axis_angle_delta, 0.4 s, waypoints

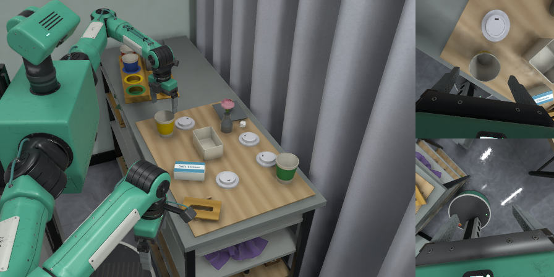R 356 -373 259, -1 0 -100, -23 -97 0, 110. L 345 369 152, 0 0 -100, 74 -67 0, 100. Base. Camera 450 -998 1080, 4 78 -63, 100 -4 1

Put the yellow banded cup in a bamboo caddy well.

right position: 0.0 0.0 0.0
left position: -0.2 -0.2 -6.5
base: 0.0 0.0 0.0
